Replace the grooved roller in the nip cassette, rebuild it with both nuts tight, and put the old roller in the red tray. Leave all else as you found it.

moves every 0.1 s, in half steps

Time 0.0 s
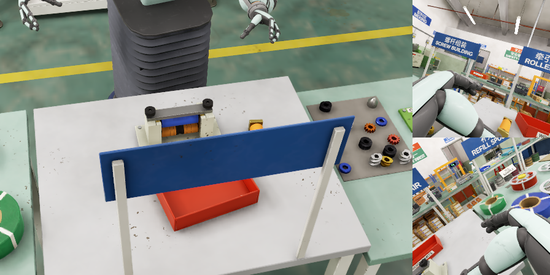C547 R405747593583533455449514415081t513490603i518589604m503590605e362783681 L555773609459524412418533547081t513510603i518411604m503411605e573814716

R500496502 L500498502
R499490504e489472521 L499490504e474506498
R499474506498500500500e477424549 L499472504498500500500e436504497
R499458508e470390556 L499456506e418490494
R499448508e471382544 L501448506e421476489
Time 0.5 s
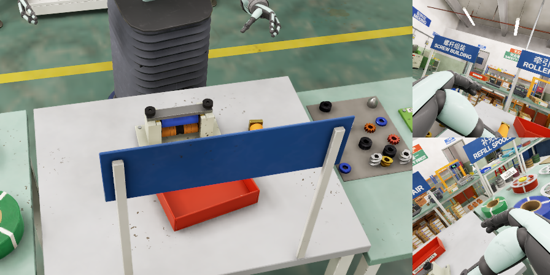C547 R404740593583533455449513415081t513490603i518589604m503590605e358768689 L555766610458523412418533547081t513510603i518411604m503411605e562814715

R499446504e475386531 L502446502e432470484
R502454500e481404521 L502456500e443464490
R504464499e486418516 L502464498e450462497
R502472498e488428512 L502474498e453462503
R502486498502500500500e491448509 L502490500502500500500e459476504
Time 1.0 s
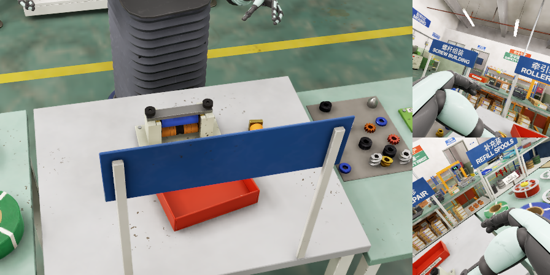C547 R405730593583533455449513415081t513490603i518589604m503590605e352742695 L555756609458523412418533547081t513510603i518411604m503411605e546804713

Re495476503 L502500502e476494499
hold
hold
hold
hold
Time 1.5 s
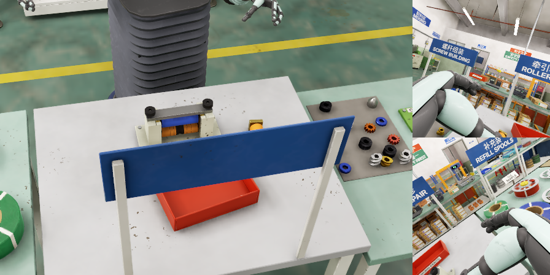C547 R405731593583533455449514415081t513490603i518589604m503590605e352739696 L555757609458524412418533548081t513510603i518411604m503411605e543803713

B506499497
B518496493
B531493487
B542491483
B550489479
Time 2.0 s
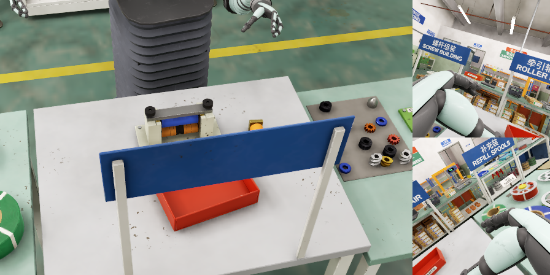C547 R402730581581533452445514417081t513490603i518589604m503590605e353739687 L553756591455524414421533551081t513510603i518411604m503411605e546803698

B556487476
B558486475
B557487476
B553488478
B546489481
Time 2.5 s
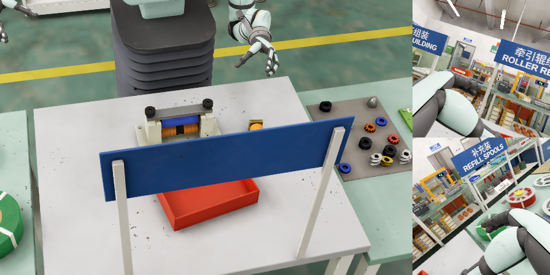C547 R395731556576533445438514423081t513490603i518589604m503590605e356739668 L546757552447524419425532558081t513510603i518411604m503411605e549803660

B536492485
B524495490
B512498495
hold
hold
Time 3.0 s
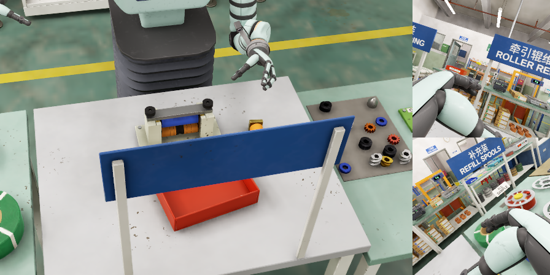C547 R393730550575533443436514424081t513490603i518589604m503590605e357739661 L544756542445524420427533560081t513510603i518411604m503411605e549803647

hold
hold
hold
hold
hold
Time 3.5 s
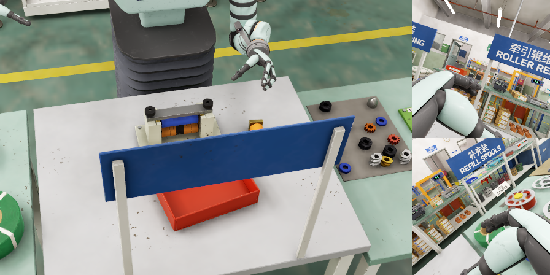C547 R393731549575533443436514424081t513490603i518589604m503590605e357739660 L543757542445524420427533560081t513510603i518411604m503411605e549803646

hold
R508500497497496506500t500504501i500496501m500496500 L499498504499506494500t500496501i500504501m500504500e540496506
R514508488496490512500t500510501i500490501m500490500 L495500503496514485500t500490501i500510501m500510500e577490511
R522514477493484519500t500511501i500488501m500488500 L493502503495518477500t500489501i500512501m500512500
R529518468490480527500t500513500i500488500m500488500 L491504505496522473500t500487500i500512500m500512500
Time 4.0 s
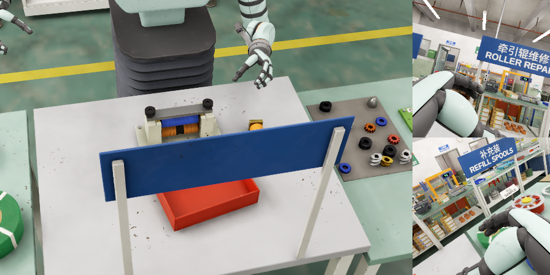C547 R396734546576540448442504418066t513500605i518578606m503579605e356740656 L542757543440530425439543566066t513500605i518422606m503421605e562801648

R539520471490478529500t500511500i500489500m500488500 L491504505494524473500t500489500i500511500m500512500
R550520479490476527500t500504500i500498500m500498500 L491502505494526473500t500496500i500502500m500502500
R553518481490478527500t501519498i500488499m500493499 L491500507494524473500t501481498i500512499m500507499
R555518482490478529500t500503500i500498500m500497500 L491500507494524473500t500497500i500502500m500503500
R559520482490476529500t501515498i500490499m500493499 L489500505494524471500t501485498i500510499m500507499
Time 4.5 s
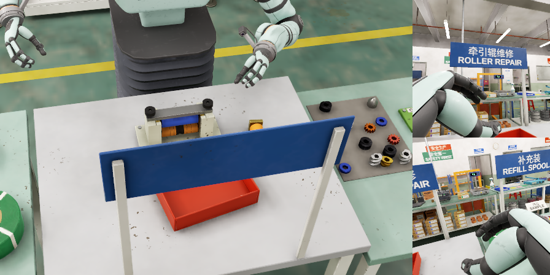C547 R410741539573556460464483408040t513515604i518566605m504569605e352739642 L538759544434542438469560574040t513485604i518434605m504431605e586790648

R561520483490478527500t499495500i500503500m500499500 L489502505494524471500t499506500i500497500m500501500
R563520483490478527500 L487502504494526473500
R565520485490478527500 L487500506494524473500
R562518489490480525500 L489500506494524471500
R556514492493482523500 L487500506494524471500t500501500
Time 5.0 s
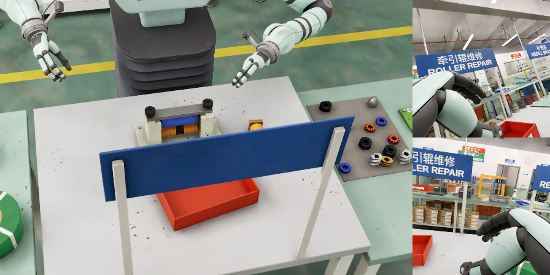C547 R427748534564570469489468406045t512511604i518568605m503568605e350734625 L535761545435557450505569573046t512490604i518432605m504432605e605771643

R541510496495486518500 L487500506496524473500
R531508498496490512500 L489502506496524473500
R538510500494488513500 L489500506495520477500
R554514502493482519500 L491498507497516481500
R562516503493480521500 L493498505498514484500
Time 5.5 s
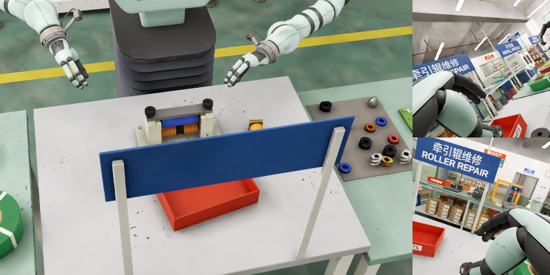C547 R439752533555579474508463407045t512511604i518569605m503568605e352727611 L532762547441569459533567566046t512490604i518431605m504432605e615748635

R564516505491480523500e522456428 L493500503498514486500
R562518507490482525500e523498427 L489500505497516481500
R565520509490480525500 L485500506496522475500
R571522512490476527500 L483502508494524473500
R571522514492476527500 L485500506494524473500
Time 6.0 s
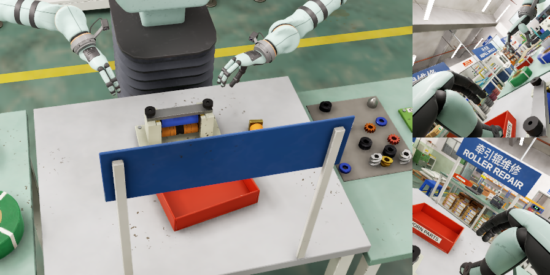C547 R457759535539589475535461415045t512511604i518569605m503568605e359730590 L529764547449579465557561554046t512490604i518431605m504432605e615724625

R568520518492476527500 L485502508496524471500
R566520522490476529500 L487502508496524471500
R561520525490476529500 L484502510496524471500
R557520528490476527500 L484502510496524469500
R547518525493480523500 L485502508494524469500
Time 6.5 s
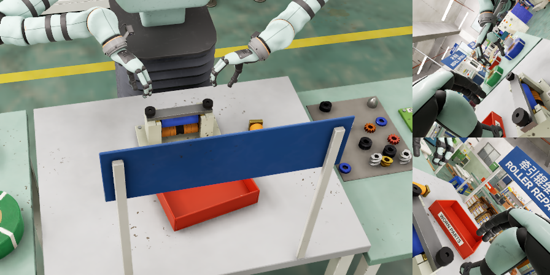C547 R474766540520594474563467429045t512511604i518569605m503568605e375742571 L526765549465589471582544535046t512490604i518431605m504432605e606700613

R534512517493486517500 L483502506494524471500
R519506511497490510500 L483504508494524471500
L483502508494524471500
L483502508494522471500
L483502508496522471500
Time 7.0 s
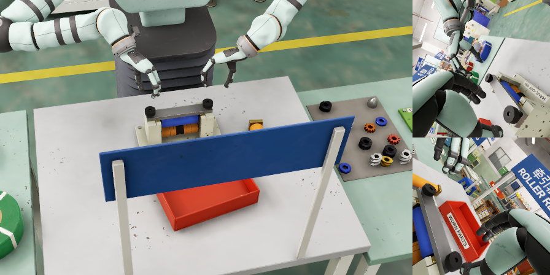C547 R477768542515595473569470434045t512511604i518569605m503568605e380744566 L522767551484594471597521513046t512490604i518431605m504432605e592684605

L485502506496522475500
L489502506497518479500
R502498502 L493500505498510486500
L497498504499504494500
hold
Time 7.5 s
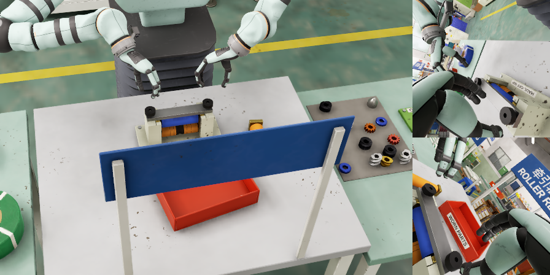C547 R477768541516595473569470434045t512511604i518569605m503568605e380744566 L520768551493595470600507501046t512490604i518431605m504432605e581676601

hold
hold
hold
R500496502 L500496502
R500494502 L499494504
hold
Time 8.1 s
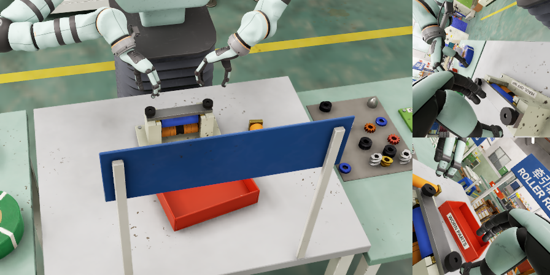C547 R477768541516595473569470434045t512511604i518569605m503568605e380744566 L520768551493595470600508501046t512490604i518431605m504432605e581676601

hold
R500498502 L500498502
R502506498504500503500 L496506497504500499500
R503516492509500505500 L493516491510500497500
R506528485519500511500 L488528482519502495500
R507538481524500516500 L485538478527502494500
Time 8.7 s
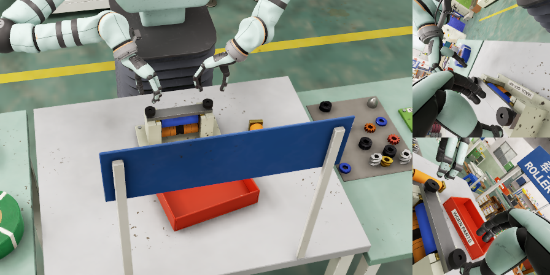C547 R478772540511598481570479432045t512511604i518569605m503568605e382744565 L519772549495597478600505501046t512490604i518431605m504432605e574676596

R506538485526500516500 L486540482531500494500e439526449
R503536490526500516500 L492536489529500494500e458534457
R505528497517500511500 L499528496519502495500e476530470
R504518501507500505500 L502520502508502497500e491524480
R501508504 L501510504
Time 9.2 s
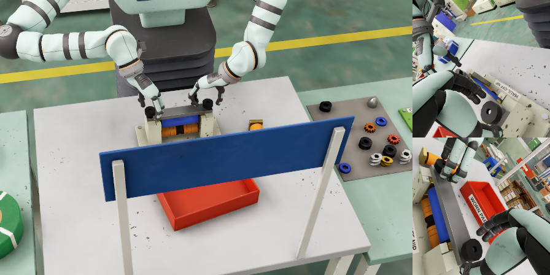C547 R478782537500600499571500430045t512511604i518569605m503568605e388745561 L517782547500600500600500500046t512490604i518431605m504432605e564683586

hold
hold
Rt500503500i500497500m500498500 Lt500496500i500503500m500502500
Rt500505500i500495500m500496500 Lt500494500i500505500m500504500
Ri500495500m500496500 Li500505500m500504500
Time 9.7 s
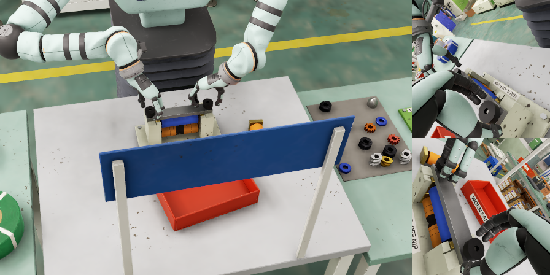C547 R478782537500600500571500430041t512513604i518566605m504567605e388745561 L517782547500600499600500500041t512487604i518434605m504433605e564683586

Rt500505500i500495500m500496500 Lt500496500i500505500m500504500
Ri500495500m500496500 Lt500496500i500505500m500504500
Rt500503500i500495500m500496500 Li500505500m500504500
Rt500503500i500495500m500496500 Lt500496500i500505500m500504500
Rt500503500i500495500m500496500 Li500505500m500504500
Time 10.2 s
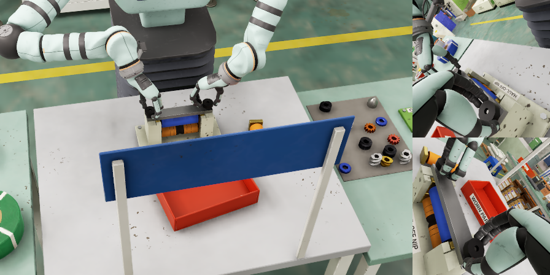C547 R478782537500600500571500430029t512518604i518559605m504560605e388745561 L517782547500600499600500500029t513482604i518441605m504440605e564683586

Rt500504500i500497500m500496500 Lt500501500i500505500m500504500
Rt500499500i500501500m500496500 Li500505500m500504500
Rm500496500 Li500500499m500504501
Rt500501500i500498499m500501500 Li500499499m500504500
Rt501514498i500489498m500497499 Lm500505500
